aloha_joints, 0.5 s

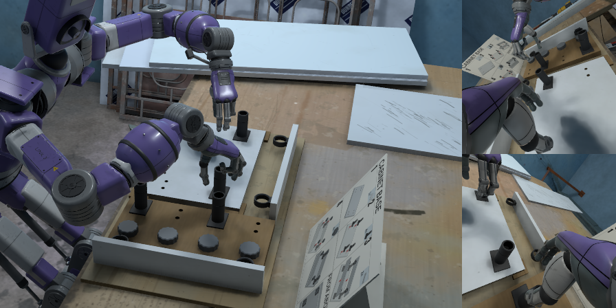R joints 108 42 -61 104 72 -75 18, 569 -90 926, 0 1 -100, 77 63 0, 56, tips 15 11 124, 24 82 125, 5 82 125, -10 40 65. L joints 119 64 -77 108 104 -64 -22, 505 184 922, 0 1 -100, -44 90 0, 57, tips 15 -10 124, 24 -83 125, 6 -82 125, -10 -40 66. Torso joints 313. Base. Camera 854 -1510 1941, -15 82 -55, 98 21 5
[2.075, 1.117, -1.337, 1.889, 1.807, -1.126, -0.384, 0.60, 0.015, -0.010, 0.124, 0.024, -0.083, 0.125, 0.006, -0.082, 0.125, -0.010, -0.040, 0.066, 1.892, 0.737, -1.073, 1.819, 1.248, -1.301, 0.316, 0.58, 0.015, 0.011, 0.124, 0.024, 0.082, 0.125, 0.005, 0.082, 0.125, -0.010, 0.040, 0.065, 0.313, 0.000, 0.000, 0.000]

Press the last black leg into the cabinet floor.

[2.123, 0.924, -1.385, 2.139, 1.566, -1.067, 0.108, 0.59, 0.015, -0.010, 0.124, 0.024, -0.083, 0.125, 0.006, -0.083, 0.125, -0.010, -0.040, 0.066, 1.873, 0.801, -1.046, 1.797, 1.293, -1.283, 0.224, 0.58, 0.015, 0.011, 0.124, 0.024, 0.082, 0.125, 0.006, 0.082, 0.125, -0.010, 0.040, 0.065, 0.313, 0.000, 0.000, 0.000]
